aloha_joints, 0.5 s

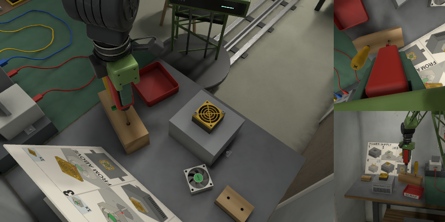R joints 3 33 94 -1 51 42, 872 -49 1005, 1 -1 -100, 71 71 0, 41. Torso joints 560. Camera 1173 131 1472, -52 -13 -85, -26 96 1
[0.057, 0.581, 1.649, -0.014, 0.896, 0.737, 0.40, 0.560]

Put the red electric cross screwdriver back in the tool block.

[0.057, 0.622, 1.696, -0.016, 0.808, 0.740, 0.31, 0.560]
